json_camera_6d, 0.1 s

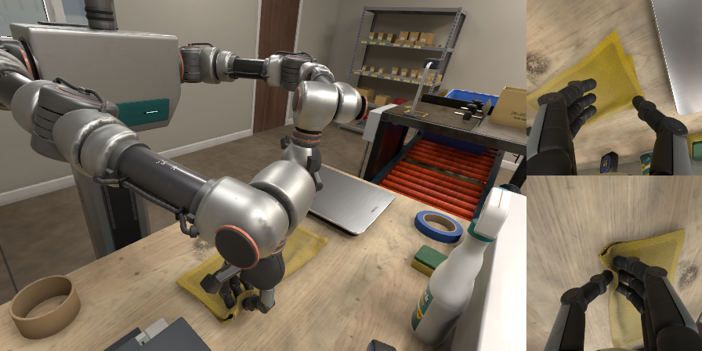R -33 210 468, -23 79 57, -71 -54 46, 4, tips 0 -10 145, 23 8 147, 0 11 147, -23 7 147. L 69 62 639, -14 90 42, 94 -1 34, 54, tips 0 37 145, 23 -34 147, 0 -35 146, -23 -35 147. Camera 445, 8 -88 -46
{"right": {"position": [-0.033, 0.210, 0.468], "rotation": [-0.668, 0.297, -0.683, -0.708, -0.536, 0.460], "gripper": 0.004, "thumb": [0.000, -0.010, 0.145], "index": [0.023, 0.008, 0.147], "middle": [0.000, 0.011, 0.147], "ring": [-0.023, 0.007, 0.147]}, "left": {"position": [0.069, 0.062, 0.639], "rotation": [-0.307, -0.445, 0.841, 0.942, -0.013, 0.337], "gripper": 0.054, "thumb": [0.000, 0.037, 0.145], "index": [0.023, -0.034, 0.147], "middle": [0.000, -0.035, 0.146], "ring": [-0.023, -0.035, 0.147]}}

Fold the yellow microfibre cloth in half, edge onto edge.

{"right": {"position": [-0.034, 0.210, 0.468], "rotation": [-0.668, 0.297, -0.683, -0.708, -0.536, 0.460], "gripper": 0.000, "thumb": [0.000, -0.008, 0.144], "index": [0.023, 0.008, 0.146], "middle": [0.000, 0.007, 0.147], "ring": [-0.023, 0.006, 0.146]}, "left": {"position": [0.058, 0.060, 0.648], "rotation": [-0.448, -0.421, 0.789, 0.886, -0.089, 0.456], "gripper": 0.054, "thumb": [0.000, 0.036, 0.145], "index": [0.023, -0.034, 0.147], "middle": [0.000, -0.034, 0.147], "ring": [-0.023, -0.035, 0.147]}}
